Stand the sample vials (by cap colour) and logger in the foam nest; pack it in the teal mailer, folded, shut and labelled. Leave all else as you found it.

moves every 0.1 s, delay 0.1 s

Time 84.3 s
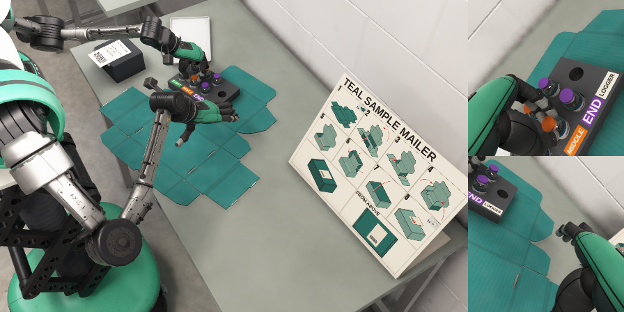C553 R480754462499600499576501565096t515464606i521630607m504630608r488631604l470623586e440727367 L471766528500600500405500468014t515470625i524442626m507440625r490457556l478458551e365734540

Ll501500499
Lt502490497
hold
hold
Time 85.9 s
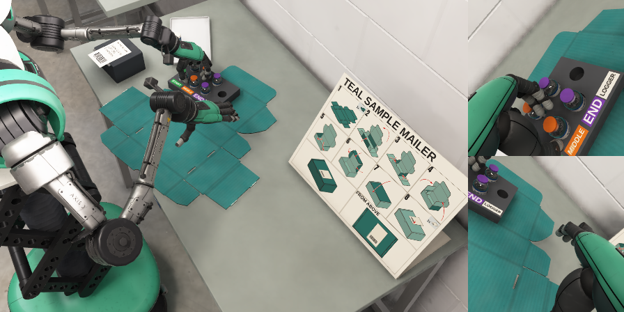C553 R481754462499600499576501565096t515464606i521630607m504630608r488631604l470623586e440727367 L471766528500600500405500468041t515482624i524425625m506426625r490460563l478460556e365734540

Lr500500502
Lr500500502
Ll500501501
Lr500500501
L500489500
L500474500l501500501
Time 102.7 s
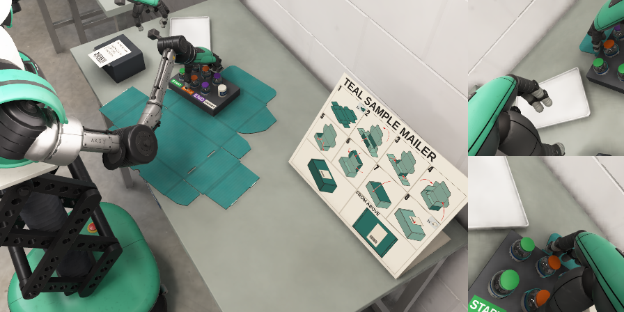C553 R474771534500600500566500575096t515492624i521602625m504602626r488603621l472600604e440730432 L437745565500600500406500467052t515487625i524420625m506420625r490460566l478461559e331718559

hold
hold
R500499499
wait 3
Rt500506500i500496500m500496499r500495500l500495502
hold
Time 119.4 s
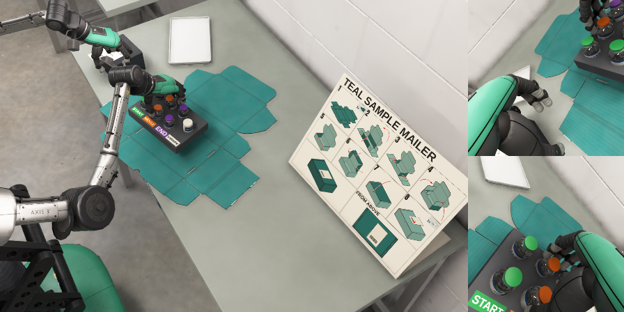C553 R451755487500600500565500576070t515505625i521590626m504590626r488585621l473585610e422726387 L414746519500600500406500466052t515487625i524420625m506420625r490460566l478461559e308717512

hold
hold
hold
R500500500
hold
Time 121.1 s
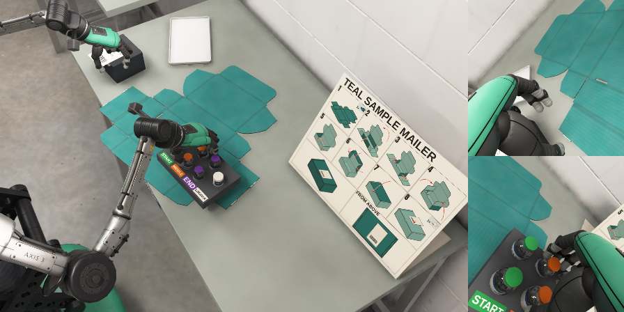C553 R476755442503600500574498567070t515505625i521590626m504590626r488585621l473585610e427730349 L414746519500600500406500466052t515487625i524420625m506420625r490460566l478461559e308717512

R527498451499504499500
R527499451499504499500
R527499451499504499500
R527499451499504499500
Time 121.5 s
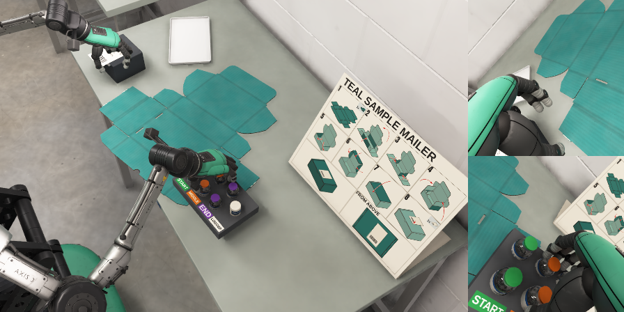C553 R487755421503600499578498563070t515505625i521590626m504590626r488585621l473585610e426727334 L414746519500600500406500466052t515487625i524420625m506420625r490460566l478461559e308717512

R527499451500504499500
R527499451500504499500
R527498451499504499500
R526498451499504500500
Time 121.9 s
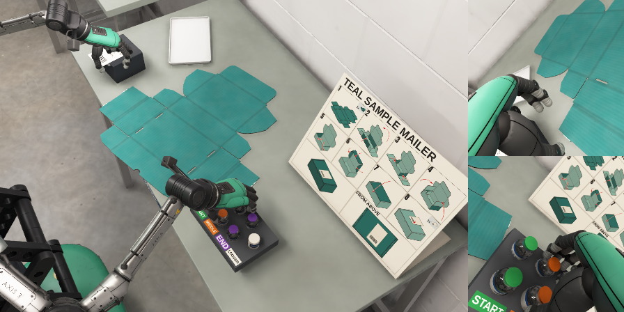C553 R499755400504600499581497558070t515504625i521590626m504590626r488585621l473585610e424721321 L414746519500600500406500466052t515487625i524420625m506420625r490460566l478461559e308717512

R526499452500504500500
R525501455500504499500
R522504460499503499500
R515511472499502499500e498494493
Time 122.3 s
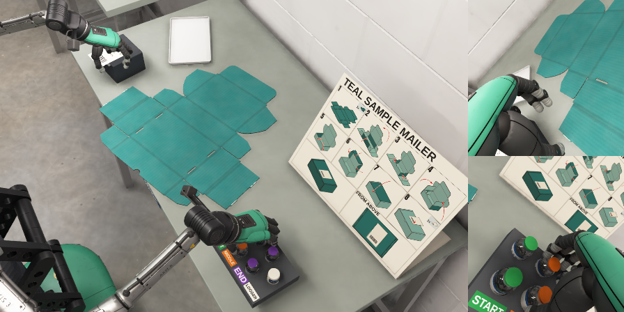C553 R510756379505600499584497554070t515504625i521590626m504590626r488585621l473585610e422716314 L414746519500600500406500466052t515487625i524420625m506420625r490460566l478461559e308717512

R508519485
R503525494
R501525499
R499516501
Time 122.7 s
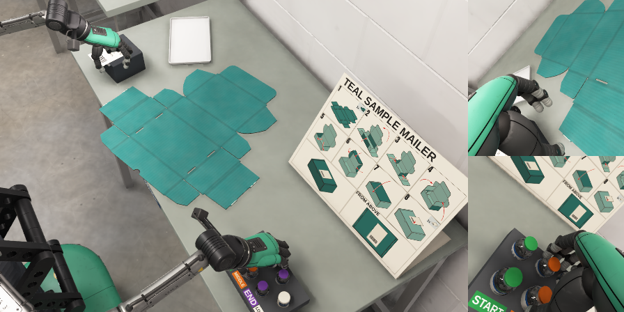C553 R514763371505600498585497552070t515505625i521590626m504590626r488585621l473585610e421716312 L414745519500600500406500466052t515487625i524420625m506420625r490460566l478461559e308717512

R499505500500501500500
hold
hold
hold
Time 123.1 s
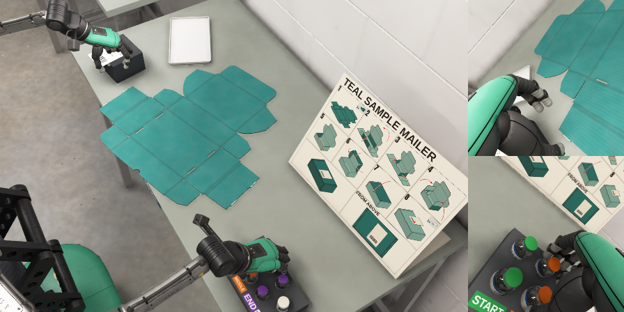C553 R514768371505600498586497552070t515505625i521590626m504590626r488585621l473585610e421717313 L414746519500600500406500466052t515487625i524420625m506420625r490460566l478461559e308717512

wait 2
R500500501t502538494
R501502501499499500500
R501503501
R500503500
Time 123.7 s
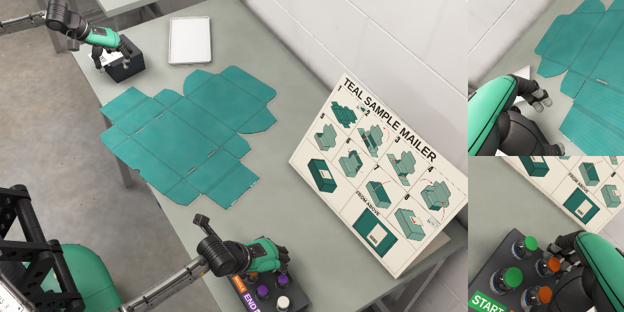C553 R514769371505600498585497552070t515504625i521590626m504590626r488585621l473585610e421718314 L414745519500600500406500466052t515487625i524420625m506420625r490460566l478461559e308717512

R500503500
R500503499
R500503500
R499504500
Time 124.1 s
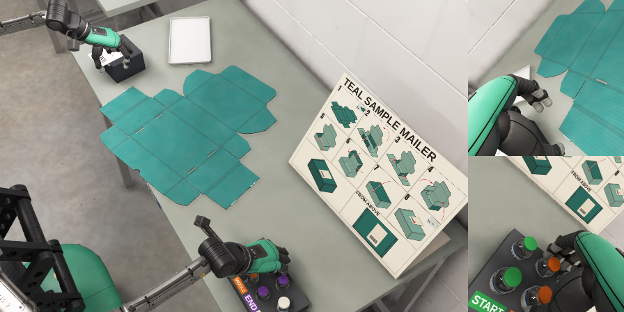C553 R515770371505600497585497552070t515504625i521590626m504590626r488585621l473585610e421718315 L414746519500600500406500466052t515487625i524420625m506420625r490460566l478461559e308717512

R499504500
R499505500
R500500500
hold
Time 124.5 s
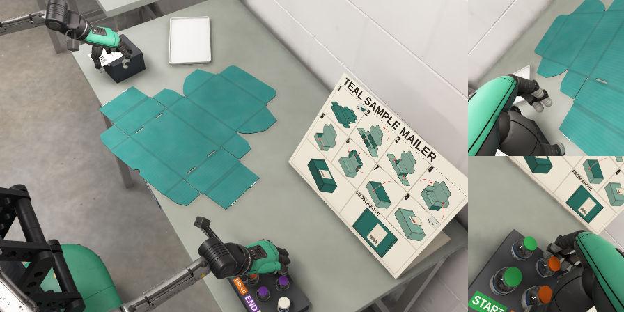C553 R515771371505600497585497552070t515504625i521590626m504590626r488585621l473585610e421719315 L414745519500600500406500466052t515487625i524420625m506420625r490460566l478461559e308717512

R500500500
hold
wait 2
Rt502535495i498478498m502486498
Rt501516499i499490500m501494499
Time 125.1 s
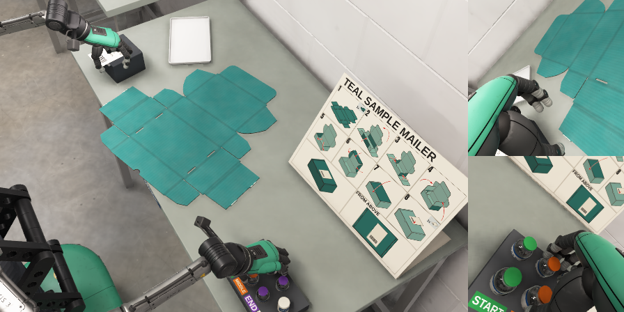C553 R515771371505600497585498552071t515504625i521590626m504590626r488585621l473585610e421719315 L414746519500600500406500466052t515487625i524420625m506420625r490460566l478461559e308717512

Rt500499500i500501500m500501500
Rr500501500l500501500
Rt500499500i500501500m500502500r500502500
Rt500499500i500502500m500502500r500503500l500503500
Rt500497500i500503500m500504500r500505500l501501500
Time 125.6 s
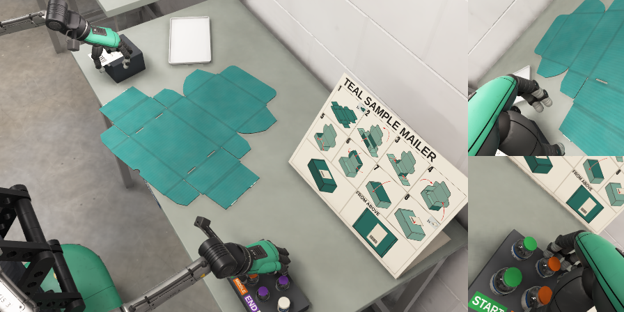C553 R515771371505600497585497552076t515501624i521592626m503593626r488587621l473586610e421719315 L414745519500600500406500466052t515487625i524420625m506420625r490460566l478461559e308717512

Rt500489500i500507501m500509500r500514500l499512495
Rt500487499i500511499m501512500r500516500l499514494
Ri500509498r500511500l499513494
Rr500507500l499507497
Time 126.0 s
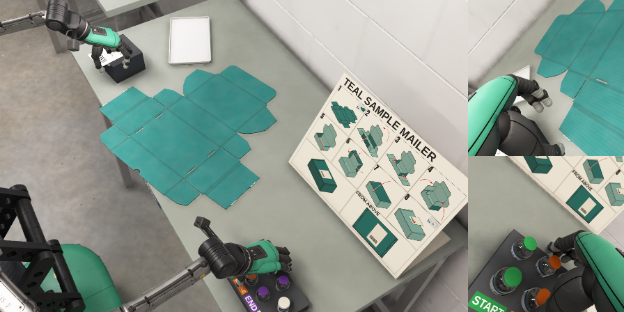C553 R515771371505600497585497552096t515490624i521603625m504604626r488602622l472600605e421719315 L414745519500600500406500466052t515487625i524420625m506420625r490460566l478461559e308717512

Rl500503499
hold
hold
Rl500501499
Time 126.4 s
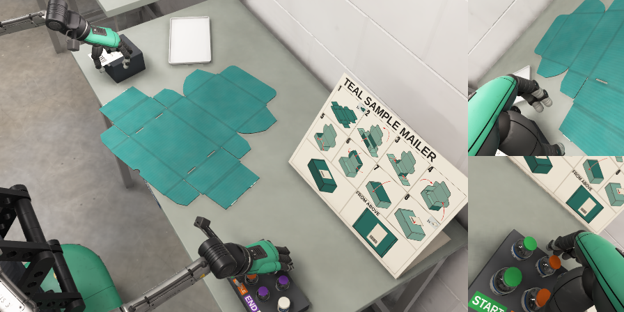C553 R515771371505600497585497552096t515488623i521606624m504606626r488607622l473603603e421719315 L414745519500600500406500466052t515487625i524420625m506420625r490460566l478461559e308717512

hold
Rl499502499
hold
hold
hold
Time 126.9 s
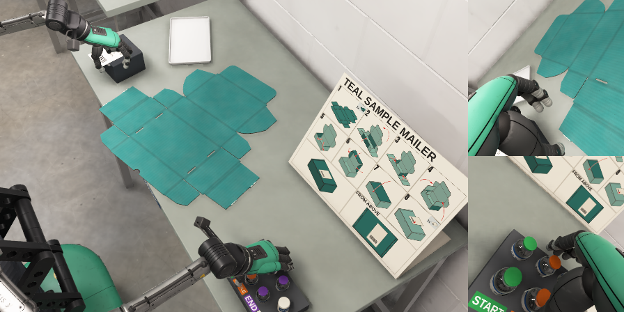C553 R515771371505600497585497552096t515488623i521606624m504606626r488607622l472604602e421719315 L414745519500600500406500466052t515487625i524420625m506420625r490460566l478461559e308717512

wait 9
R499489500
R499475500
R500465501
R499462503500499500500
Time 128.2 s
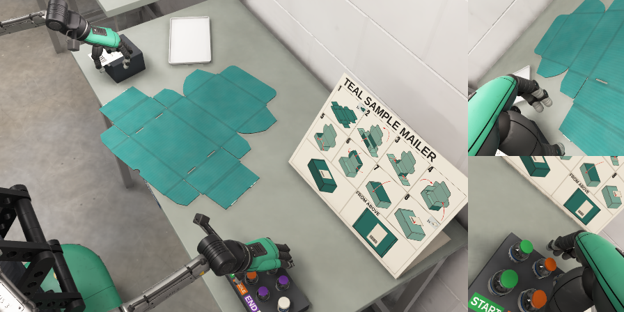C553 R515767371505600497585497552096t515488623i521606624m504606626r488607622l472604602e421717314 L414746519500600500406500466052t515487625i524420625m506420625r490460566l478461559e308717512

R497468515500495501500
R494479530500490501500
R491487544500485501500
R490491550500483501500
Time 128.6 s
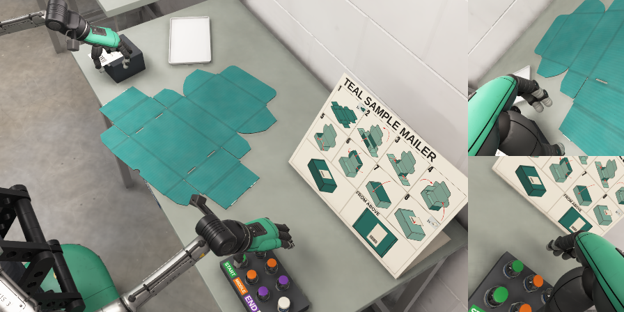C553 R513754378505600498581498558096t515488623i521606624m504606626r488607622l472604602e425714315 L414745519500600500406500466052t515487625i524420625m506420625r490460566l478461559e308717512

R489492553500483501500
R489492554501482501500
R489493554501482501500
R489493554501482501500
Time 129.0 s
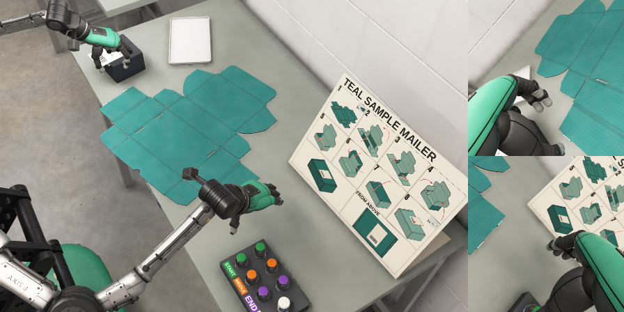C553 R509750400503600499564499577096t515488623i521606624m504606626r488607622l472604602e431717327 L414746519500600500406500466052t515487625i524420625m506420625r490460566l478461559e308717512

R489493554500483501500
R489493553500483501500
R489493553501482501500
R489493553501482501500
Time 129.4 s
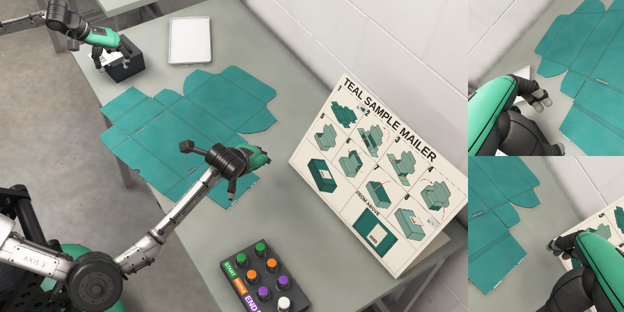C553 R505748423501600499542500591096t515488623i521606624m504606626r488607622l472604602e437717345 L414745519500600500406500466052t515487625i524420625m506420625r490460566l478461559e308717512

R492494538500488501500
R496497516500495500500
hold
R500500498
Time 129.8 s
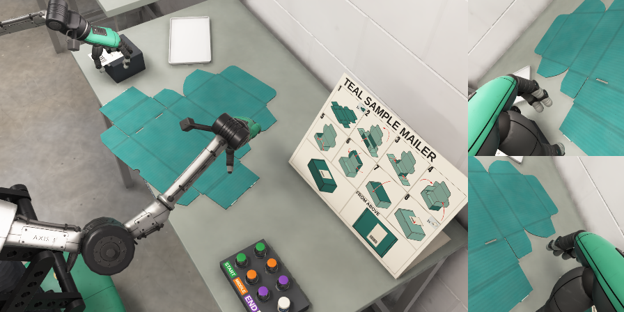C553 R501745439500600500524500597096t515488623i521606624m504606626r488607622l472604602e440713358 L414746519500600500406500466052t515487625i524420625m506420625r490460566l478461559e308717512

hold
hold
hold
R501500500
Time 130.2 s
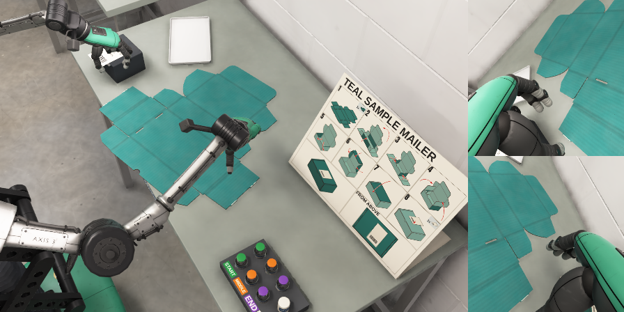C553 R501745439500600500524500597096t515488623i521606624m504606626r488607622l472604602e440713358 L414745519500600500406500466052t515487625i524420625m506420625r490460566l478461559e308717512

hold
R500500500
hold
hold
Li500499500
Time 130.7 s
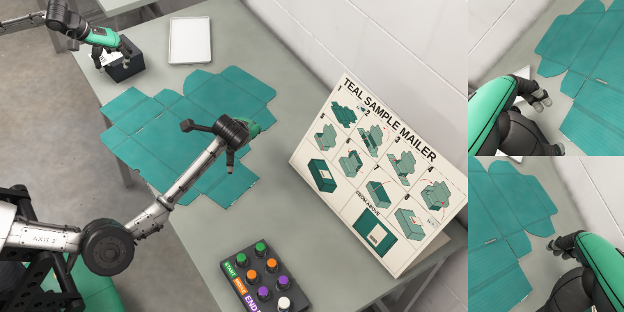C553 R502746439500600500524500597096t515488623i521606624m504606626r488607622l472604602e440713358 L414746519500600500406500466052t515487625i524420625m506420625r490460566l478461559e308717512

Lt500504500i499494501m500497500r500500502
Lt500512501i498489501m500490501r499500518l501502509
Lt500520500i498481500m499482501r498487542l500496531
Lt500520498i498482498m498479499r497452551l496469547
Lm498485499r498439534l491439533
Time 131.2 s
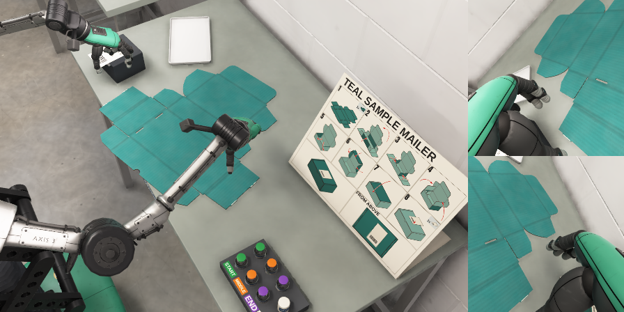C553 R502746439500600500524500597096t515488623i521606624m504606626r488607622l472604602e440713358 L414745519500600500406500466077t515500626i522407627m506409627r489460589l481463573e308717512

Li499494498m499492499r499451510l492445511
Ll499471495
Lr500491498l501489495
R499503501500502500500 L501503500500498500500l501493496
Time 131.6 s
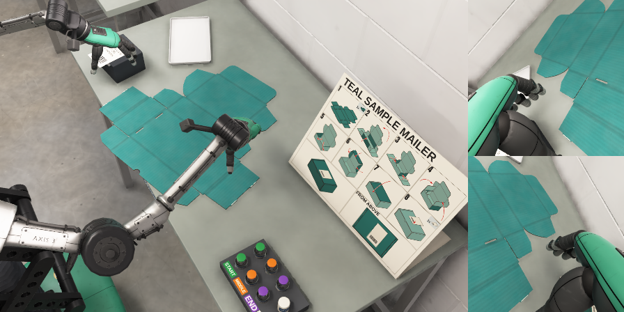C553 R502746439500600500524500597096t515488623i521606624m504606626r488607622l472604602e440713358 L414746519500600500406500466096t515512623i521394624m504394625r487397622l471403606e308717512

R498513505500509500500 L506512499499491501500l500493496
R497522509499515501500 L510521498499485501500
R497526511499517501500 L512525497499483501500
R497526511499517501500 L512525497499483502500
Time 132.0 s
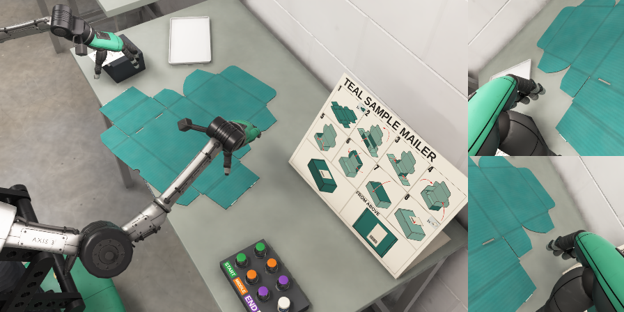C553 R501751441500600499536501593096t515488623i521606624m504606626r488607622l472604602e438716358 L417750518499600499411499455096t515512623i521394624m504394625r487394621l473398603e311721510

R496526510498518501500 L512525497500483502500
R497526510498517501500 L512525498500483501500
R497526510498515500500 L510524498500485501500
R497526507499512500500 L507524498500489501500
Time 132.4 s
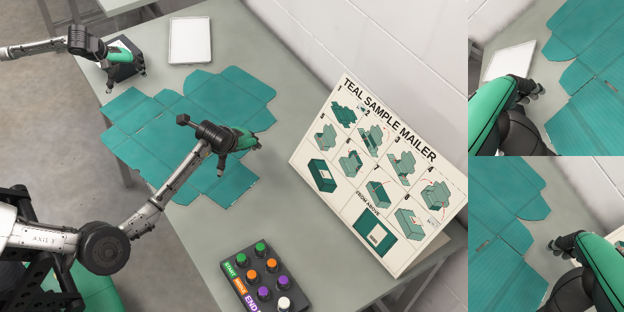C553 R500762445497600497558504581096t515488623i521606624m504606626r488607622l472604602e435720362 L422761517497600497425496434096t515512623i521394624m504394625r487394621l473398603e320728505

R498525504500507500500 L504524499500494500500
R499524502500503500500 L501524500500497500500
R500524500 L500523499
R500521500 L500519499
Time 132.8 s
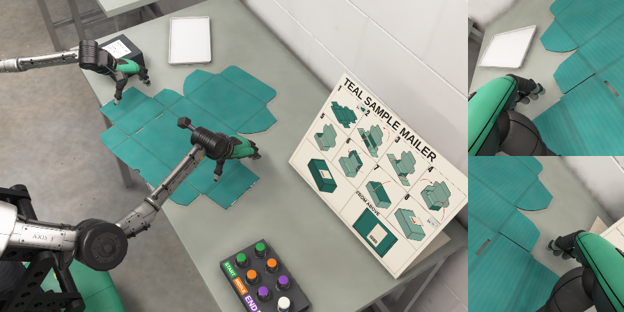C553 R499773448497600497568505573096t515488623i521606624m504606626r488607622l472604602e432723365 L424772517496600496433494426096t515512623i521394624m504394625r487394621l473398603e323732501

R500512500 L499511500
hold
hold
L500499500
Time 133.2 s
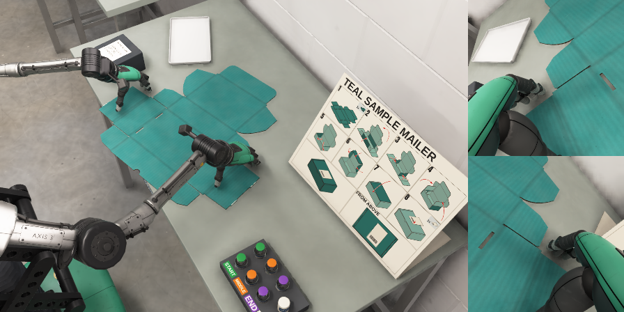C553 R499779448497600497568505573096t515488623i521606624m504606626r488607622l472604602e431725366 L424777516496600496433494426096t515512623i521394624m504394625r487394621l473398603e323733500

hold
hold
L501499500
hold
L500499499
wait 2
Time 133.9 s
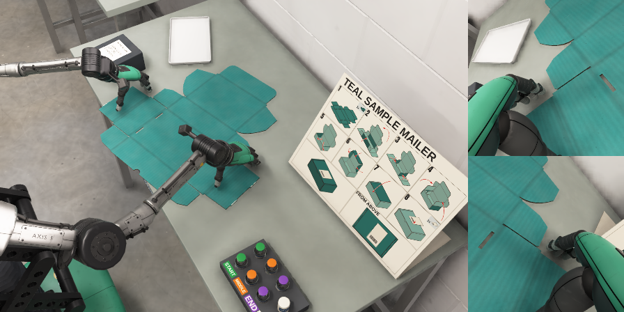C553 R499779447497600497568505573096t515488623i521606624m504606626r488607622l472604602e431725366 L424777516496600496433495426096t515512623i521394624m504394625r487394621l473398603e323733500

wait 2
R499500499 L500501498
R498501498 L500501497
R498502498 L500501497
R499502499 L500501497
R499501499 L500501497
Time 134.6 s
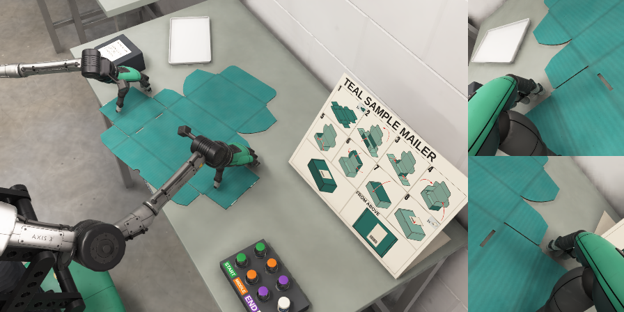C553 R498779447497600497568505573096t515488623i521606624m504606626r488607622l472604602e431725365 L424777515496600496433495426096t515512623i521394624m504394625r487394621l473398603e323733499

R498501498 L500501497
R498501498 L500501497500501500500
R493502493500502500500 L500501495500502500500
R486502486500504500500 L499501493500504500500
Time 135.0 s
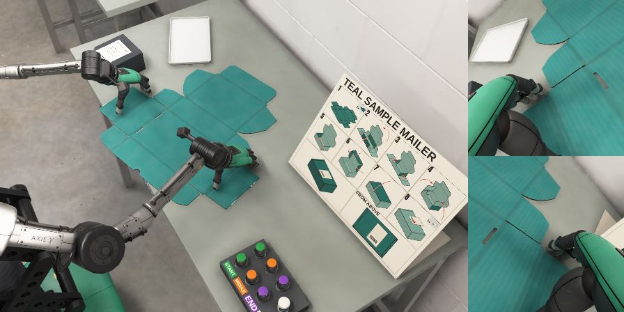C553 R498780446497600497568505574096t515488623i521606624m504607625r488607622l472604602e431726364 L424778514496600496433495426096t515512623i521394624m504394625r487394621l473398603e323734499

R481501481499506500500 L498501491500505500500
R479501480499506501500 L498501489500506500500
R479501479500506501500m499498500 L499501489500506500500
R480501478500506501500 L499501489500506500500
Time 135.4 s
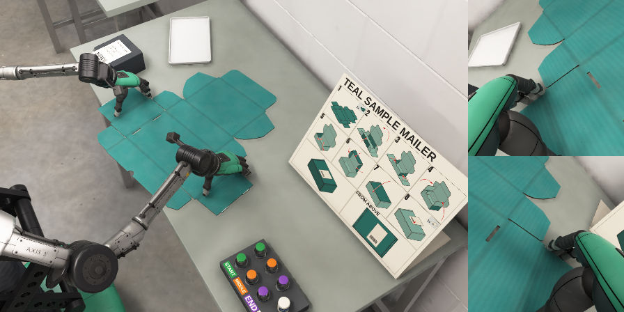C553 R491780440497600497573504568096t515488623i521606624m504608625r488607622l472604602e427730354 L424778511496600497428495431096t515512623i521394624m504393625r487394621l473398603e321734499

R481501476499506501500m500497500 L499501489500507500500i501501500m501502500
R481501474499507501500m500498500 L500500488499507500500
R481501473499507501500 L500500487499507501500
R481501472499507501500 L500501486500507501500m500502501
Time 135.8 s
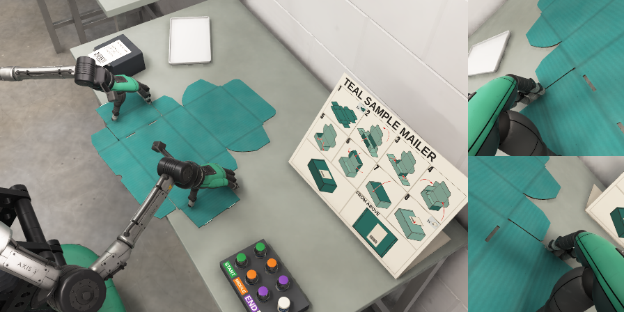C553 R482780430497600497579504561096t515487623i521606624m504606625r488607622l472604602e422733343 L423778506497600497422495438096t515512623i521394624m504393625r487394621l473398603e320734499

R482501473500507501500 L500501487500507500500i500501501
R482501474500507501500 L500501487499506500500
R485501478499505501500 L500501489499505501500i500501500
R488501483499504501500 L501501491500505501500
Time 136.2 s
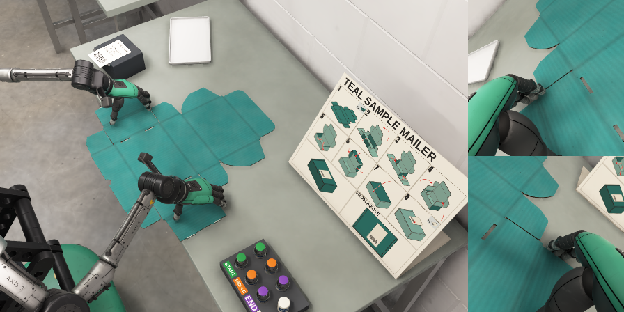C553 R474780419497600498585504553096t515487623i521606624m504606625r488607622l472604602e416734331 L423778501496600498416496446096t515512623i521394624m504393625r487394621l473398603e319734499

R493501489m500499501 L501501495
Li500498499
L500501499
Rm500498501 Li500496498m501500500
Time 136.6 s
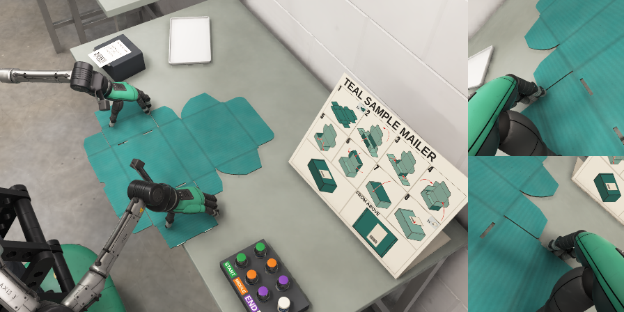C553 R471780414496600498587504550096t515487623i521606624m504607625r488607622l472604602e414733326 L423778498496600498414496450096t515512623i521397625m503395626r487394621l473397603e319734499

Rt500505501i500499500m500497500r500498500l500499500 Li500499500m501501500r500502500l500502501
R503492501502501501500t500512501i500493501m500492500r500493500l500495503 L502492493499500500500t500494502i500505501m501506500r500508500l500506503
R508479503505502502500t500516501i500488501m500487500r500488500l500492504 L505481483t500489502i500511501m501511500r500513500l500510505
R516477505509504502500t500514501i500486501m500488500r500489500 L511480469t500489501i500512500m500511500r500513500l500512504
R522487507513505503500t500513500i500487500m500488500r500489500l501493503 L515490456500500499500t500489500i500509499m500511500r500513500l500511502
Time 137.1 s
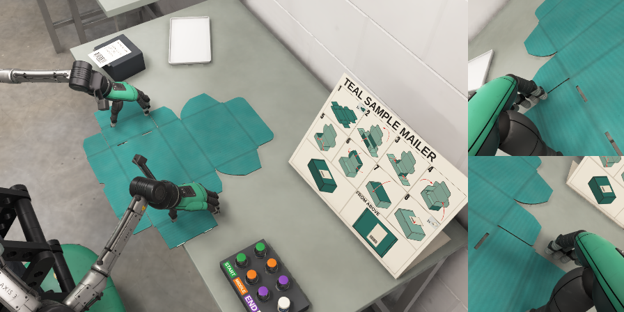C553 R473774415495600503588503548079t515502624i521596625m504596625r488597622l472598606e415733326 L425773493496600497414495450084t515504625i521406626m504403626r487405621l473407608e320734498

R526496509516505504500t500512500i500488500m500488500r500489500l500493503 L516498449501500499500t500491499i500509499m500512500r500513500l500506501
R527498509517506504500t500511500i500489500m500488500r500489500l500489502 L517500448501500499500t500490500i500511500m500512500r500511500l500504500
R527498509517506504500t500510500i500488500m500488500r500488500l500486501 L517500448501500499500t500490500i500505500m500510500r500505500l500504500e526510477
R527498509517506503500t500509500i500488500m500488500r500488500l500488500 L516500448500500498500t500496500i500505500m500505500r500503500e526508476
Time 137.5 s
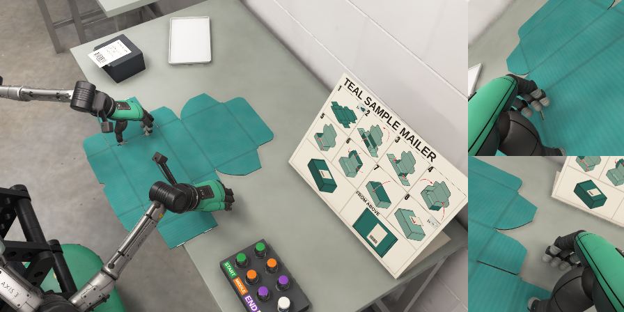C553 R484772419490596526591498540049t515516625i521580626m504581625r488583622l473586609e415734328 L432772472497600498414497450058t515491625i521419625m504418626r487420621l473417609e330740490

R527498509517506503500t500503500i500497500m500499500l500492500 L516501450500500498500t500497500m500503500e525507475
R526499509517506503500t500498500i500499500m500499500r500497500l500498500 L515503452501500498500t500497500
R526499509517506503500t500502500i500498500m500496500r500496500l500496500 L510509466502500497500t500496500i500502500m500502500
R526499509517506504500t501512497i500492498m500495499 L504516484503500494500t500500499i500501500m500501500l500499500
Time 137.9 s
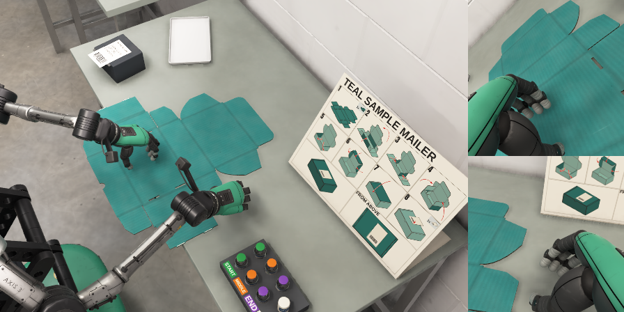C553 R495771424489586550595494532039t515520625i521573626m504575625r488573622l473576609e416735333 L438773451500600500414500450049t515486625i521422625m504422626r487421621l473420609e340743479

R526499510517506504500t500501500i500499500m500499500r500499500l500499500 L499518495505500491500t500499500l499500500
R525499510517506503500t500503500i500498500m500499500r500499500l500499500 L496514499506500489500
R525500510517507503500t501513497i499493499m500495499l500499500 L496508499508501487500
R526500510517507503500t500498500i500501500m500499500r499500500 L496508499509501486500m500499500
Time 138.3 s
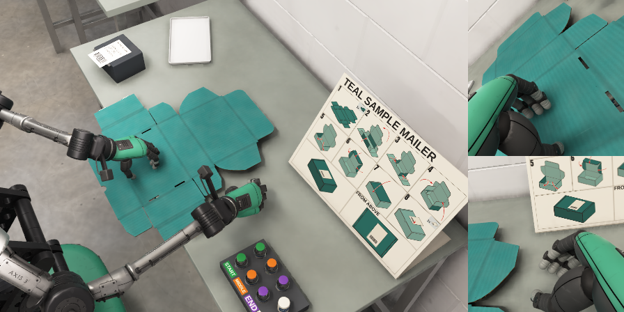C553 R506770429490570570597493522028t515526624i521568625m504571625r488571622l473573609e418736340 L439777449514599507415516450048t515486624i521423625m504423625r487422621l472420609e337745477

R526501511516506504500 L496508499509500485500t500498500i501500500
R525503512515505504500t499491502m500502501 L497507499509500485500l501500500e486502503
R517507517511503502500 L497507499508501487500t501498500
R507513522506501501500r501500500 L499506500507501490500t501498500
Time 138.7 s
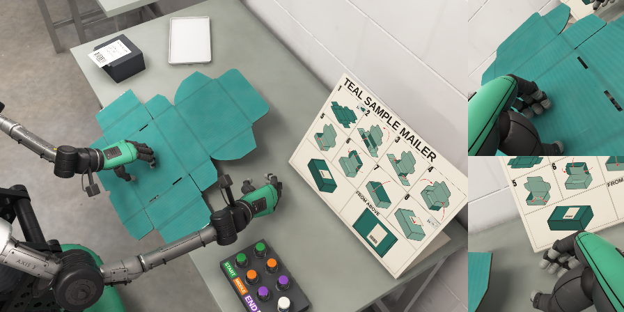C553 R517770434493551585599494512031t515524624i521570625m504570625r487571622l473573609e422735351 L438777448536591520421541454048t514485624i521422625m504422625r487422621l472420609e331746478

R501512518 L500505501504500494500
R500506508501500500500
Lm499499500
L502505502501500500500t502497500
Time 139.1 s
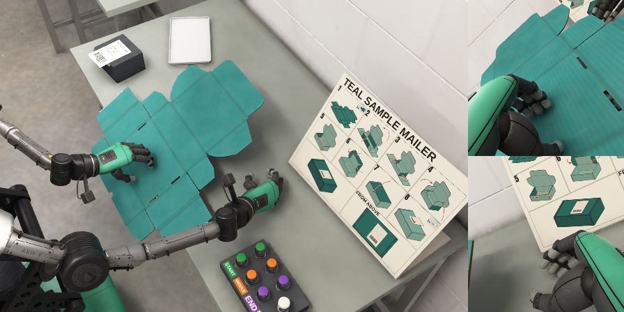C553 R517774440492548587599494512032t515524624i521570625m504570626r488571622l473573609e423734360 L437777448543587524425549456048t514485624i521422625m504422625r487422621l473420609e328746478

hold
hold
Lm500500501
Lt503497501
Li500501501m501500501
